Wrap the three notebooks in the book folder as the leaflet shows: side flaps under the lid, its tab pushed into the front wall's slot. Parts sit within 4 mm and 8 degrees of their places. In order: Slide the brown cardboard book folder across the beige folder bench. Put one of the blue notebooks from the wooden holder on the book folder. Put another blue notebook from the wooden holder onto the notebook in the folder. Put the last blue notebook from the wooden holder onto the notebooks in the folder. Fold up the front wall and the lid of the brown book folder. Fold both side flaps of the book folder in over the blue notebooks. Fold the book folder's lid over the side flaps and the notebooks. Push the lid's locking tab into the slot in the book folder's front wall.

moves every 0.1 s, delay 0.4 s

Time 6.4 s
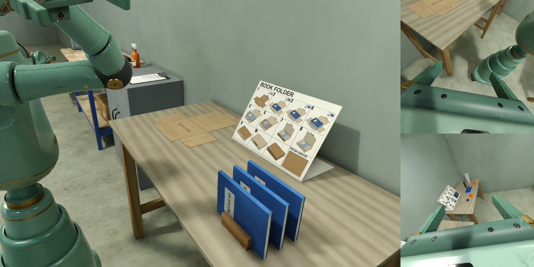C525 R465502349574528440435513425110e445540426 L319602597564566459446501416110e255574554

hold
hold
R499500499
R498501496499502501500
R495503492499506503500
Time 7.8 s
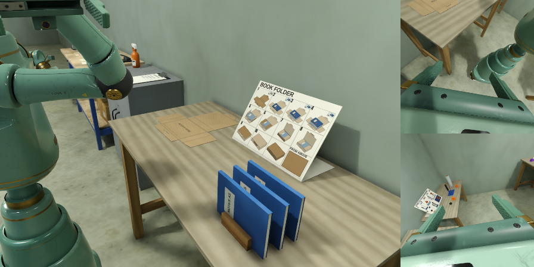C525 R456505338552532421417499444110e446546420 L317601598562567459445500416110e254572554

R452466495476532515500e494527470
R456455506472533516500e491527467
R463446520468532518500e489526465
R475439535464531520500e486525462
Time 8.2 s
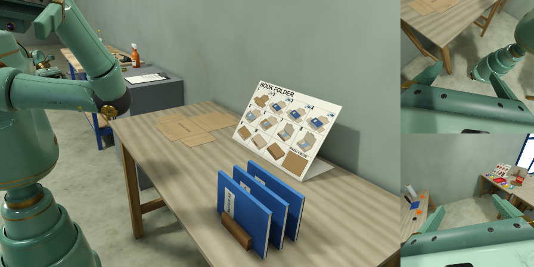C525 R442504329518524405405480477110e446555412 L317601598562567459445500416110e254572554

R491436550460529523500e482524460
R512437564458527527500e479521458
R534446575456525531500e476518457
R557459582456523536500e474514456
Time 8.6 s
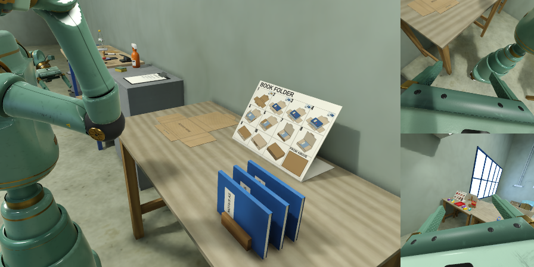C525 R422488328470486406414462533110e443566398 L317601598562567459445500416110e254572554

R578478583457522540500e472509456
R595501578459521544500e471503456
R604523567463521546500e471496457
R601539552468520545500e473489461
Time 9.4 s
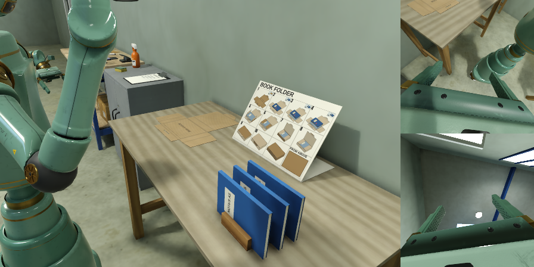C525 R462458389511403520487519597110e424576364 L317601598562567459445500416110e254572554

R528551519484509536500e490469482
R521557511483511535500e489468483
R515565503480513533500e489470486
R512575497473513530500e493480491 Le501503499
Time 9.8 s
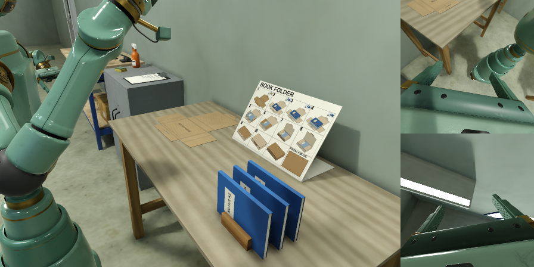C525 R492478403565436540488543589110e417567353 L317601598562567459445500416110e254572554

R511588497461509526500e501496500
R510592503453501522500e510512509
R507583513453491516500e515522516
R502572522457484512500e517525520
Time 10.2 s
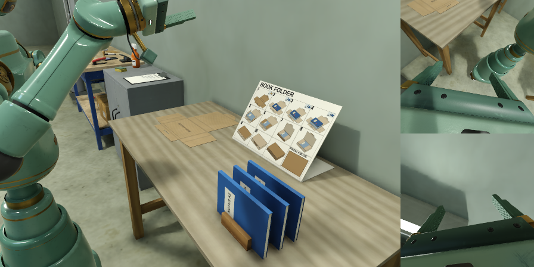C525 R502502408592487537476556579110e413555346 L317601598562567459445500416110e254572554

R497564527460479510500e517524522
R493558530462475508500e516522523
R490553531464472507500e515521524
R487548532466471506500e514519524
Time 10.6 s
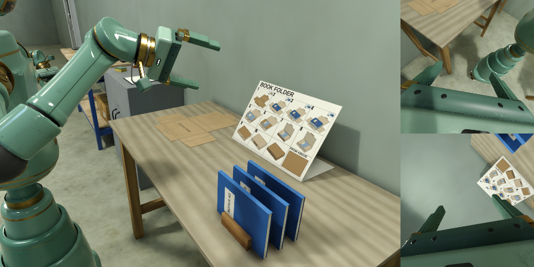C525 R506539410590535527457584533110e416559349 L317601598562567459445500416110e254573554

R485543532468469504500e513517524
R484538531471468503500e511515523
R483533530473468502500e510513523
R483528528476469501500e509511523
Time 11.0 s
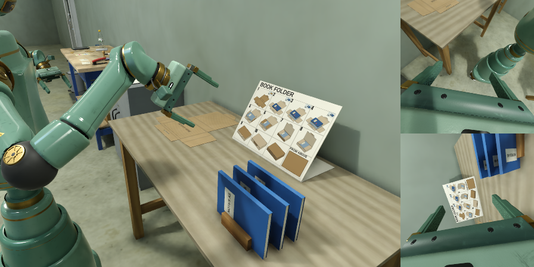C525 R503565422573561529448578466110e423569359 L317601598562567459445500416110e254573554

R483524526478470501500e508510521
R483520524481472500500e508508520
R485517522483473500500e507507518
R486514519485475500500e505506517
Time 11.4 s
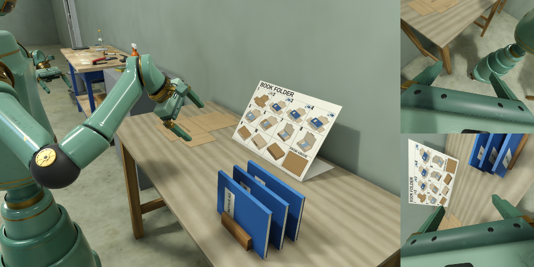C525 R496582436557577529474549417110e428576369 L317601598562567459445500416110e254573554

R487512517487478500500e504505515
R489509514489481499500e504504513
R491508512491484499500e503503511
R493506509493487500500e502502509
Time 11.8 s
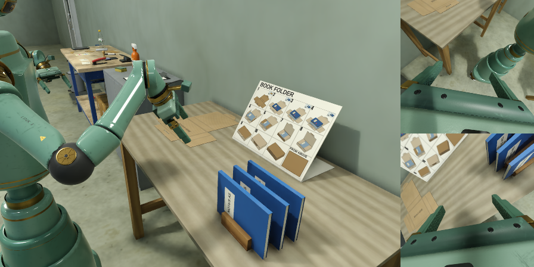C525 R489592446545586526515522404110e431579378 L317601598562567459445500416110e254573554

R495504506495490500500e501502507
R496502504497493500500
R498501503498496500500
R499500501
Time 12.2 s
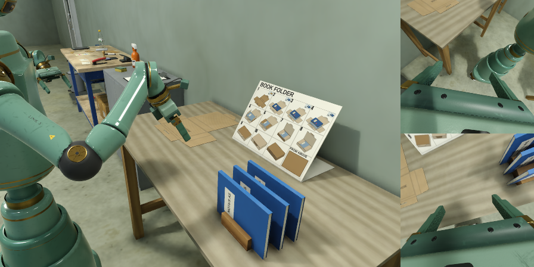C525 R484596452539589524541507409110e432581384 L317601598562567459445500416110e254573554

hold
hold
hold
hold
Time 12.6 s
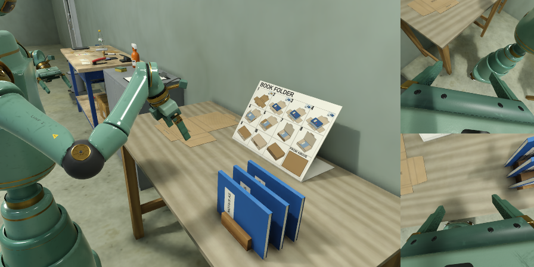C525 R482597455536591522553500415110e433582386 L317601598562567459445500416110e254573554

B503498497
B507495492
B512492487
B516489483
B519486479
B522483475
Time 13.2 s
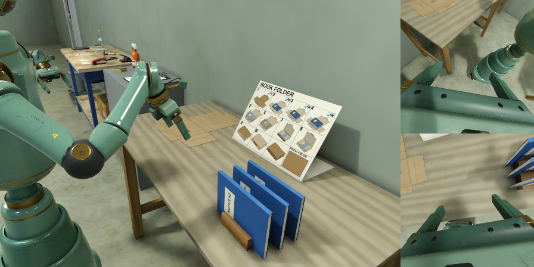C525 R482597455536591522553500415110e433582386 L317601598562567459445500416110e255573554

B526481471
B529479468
B531478466
B532476464
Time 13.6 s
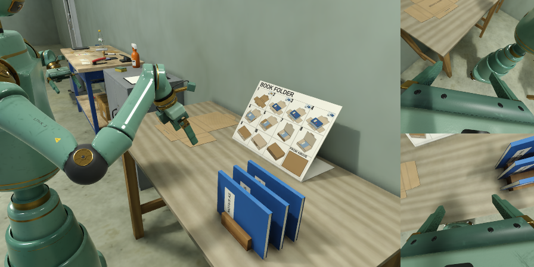C525 R489598447536591521549500413110e437582379 L330601597561567457442500419110e268573556

B533475463
B534475462
B535475462
B534475462
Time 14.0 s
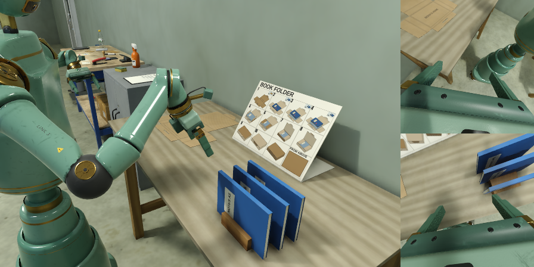C525 R503598427538591517540500408110e444582366 L360601593556567451434500425110e291573558

B533475463
B532477465
B530479468
B527480470
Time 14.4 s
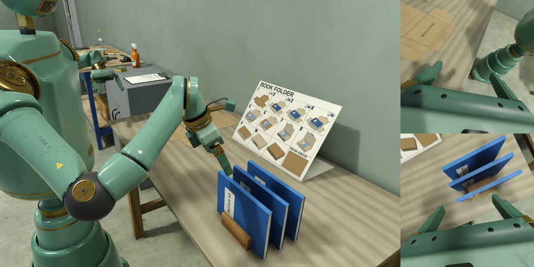C525 R514598407540591513531500405110e450582350 L388601586551567445427500432110e321573558

B524482473
B521485477
B517488481
B513490485
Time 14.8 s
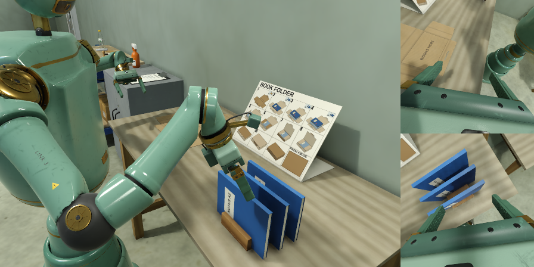C525 R525598381541591508519500402110e455582335 L422601573544567440419500441110e348573555

B510493490
B505497495
hold
hold
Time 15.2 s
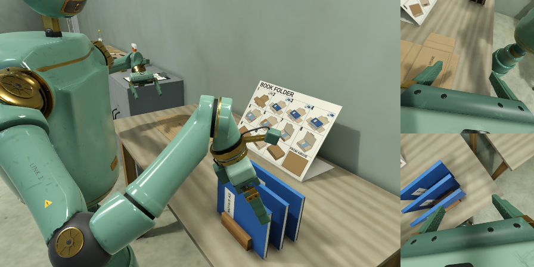C525 R530598365542591505512500401110e456582324 L441601564539567437415500447110e365573551

hold
hold
hold
hold
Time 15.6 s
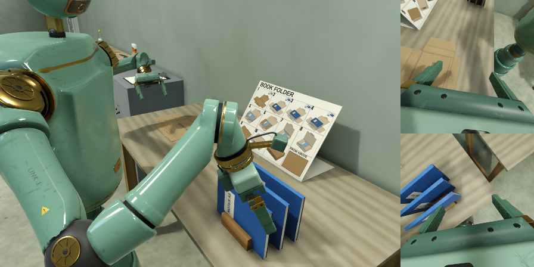C525 R531598361542591504510500401110e457582321 L446601562538567436414500449110e370573550

hold
L507510503503500502470e508509501
L515522506506500504500e515512504
L522532509509500505500e520511507
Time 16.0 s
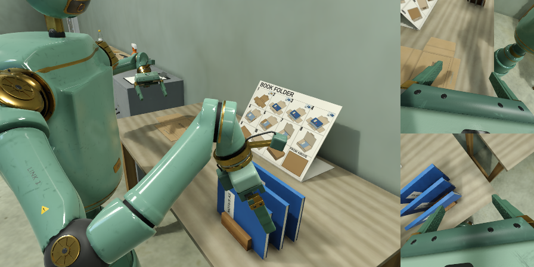C525 R531598361542591504510500401110e457582321 L446601562538567436414500449110e370573550

L525537512511500506500e522508509
L527540513513500506500e525507510
L527540513513500507500
L527540513513500507500
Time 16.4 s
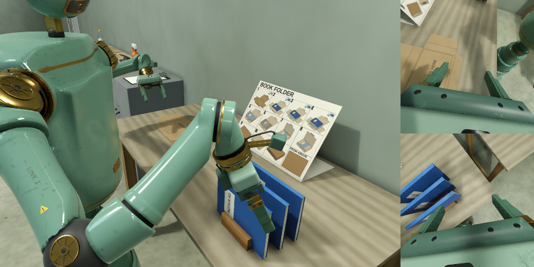C525 R531598361542591504511500401110e457582321 L449605563536570439414499449080e373576551

L526539513512500506500
L521532511510500505500
L515522508508500503500
L508511504505500501500
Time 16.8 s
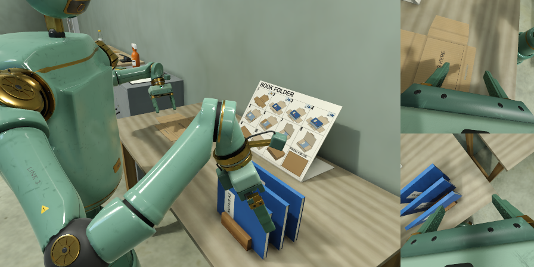C525 R531597361542591504511500401110e457582321 L460622568528583451414499449080e384578555

hold
hold
hold
hold
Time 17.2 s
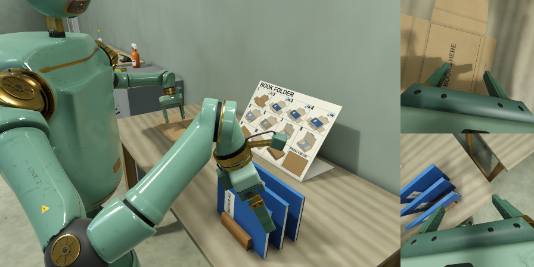C525 R531598361542591504511500401110e457582321 L470636573521591463414499449080e394580558

L501514501
L502527501
L502525501
L501516500
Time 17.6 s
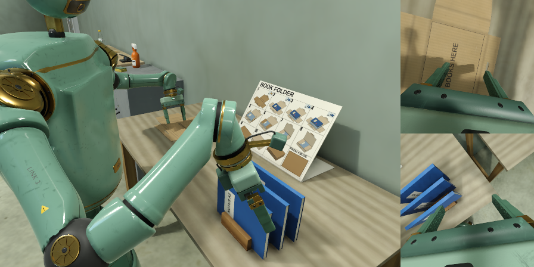C525 R531598361542591504511500401110e457582321 L470637573521591465414500449080e395580558

L499508500
L498506498
L493506493500499501500
L488505485
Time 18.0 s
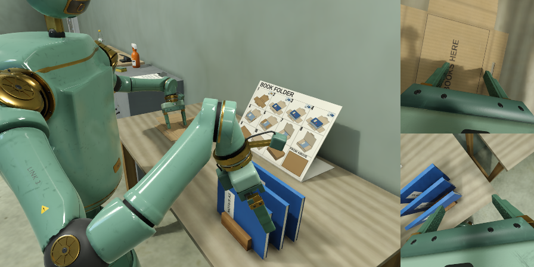C525 R531598361542591504511500401110e457582321 L471645574521591465414500449080e397583557

L482506477
L478506472
L476505471e471509483
L476505470
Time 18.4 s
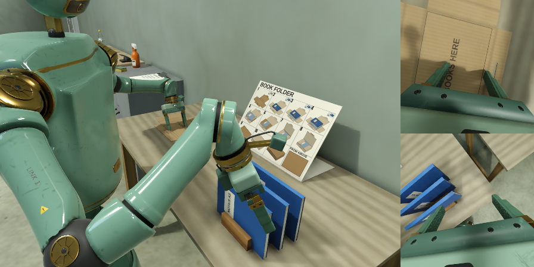C525 R531598361542591504510500401110e457582321 L471646573521591465414501449079e397583557

L477505470
L477505470
L477505470
L476504471499500500500
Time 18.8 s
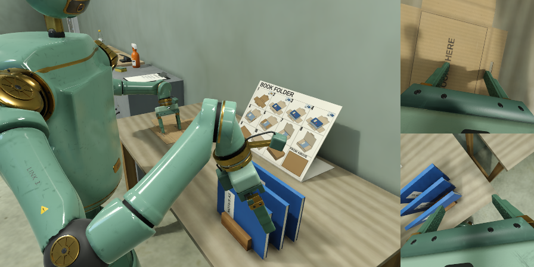C525 R531598361542591504511500401110e457582321 L463646563521592466414501449080e386585552

L477504471e476503479
L477504471e477502478
L481504476e482501482
L486503482
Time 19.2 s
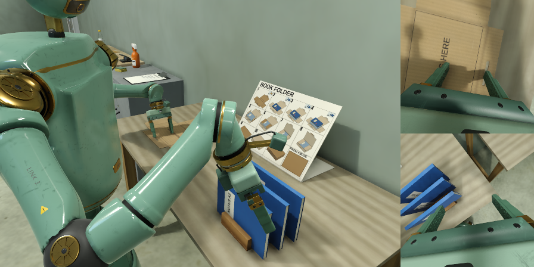C525 R531598361542591504510500401110e457582321 L456646553521592466414501449080e375586545

L492498490
L496492495498500500500
L500482498496500499500
L501474500494500497460
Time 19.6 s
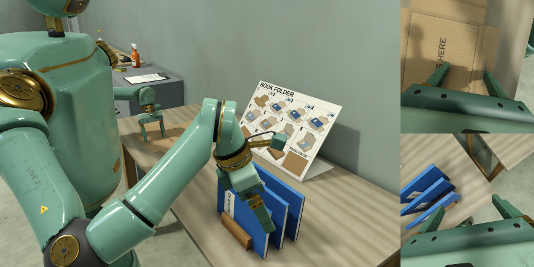C525 R531598361542591504511500401110e457582321 L446646541522592466414501449079e366586537

L503465502492500495460
L506459505490500494470e501494506
L510457510488500493500e506495510
L514458515487500493500e511496514
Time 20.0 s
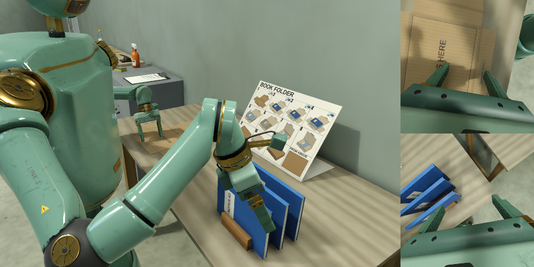C525 R531598361542591504511500401110e457582321 L444644538522591464414500449080e363584536

L515459518487500493500e515496517
L515462518488500493500
L513469515490500494500
L510477511493500496500
